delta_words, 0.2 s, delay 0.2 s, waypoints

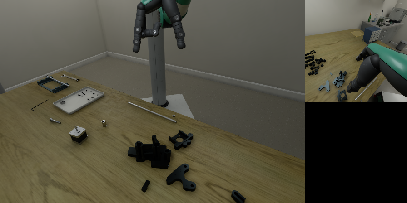R 2 147 523, -1 91 -41, -100 0 1, 73, tips 22 -8 153, 21 117 156, 8 54 93. Camera 467, -4 54 84, 100 7 0

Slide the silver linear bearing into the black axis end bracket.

R left 50 down 52 away 28 tipnear 3 cw 2 close 26t500520500i500484498m500500500
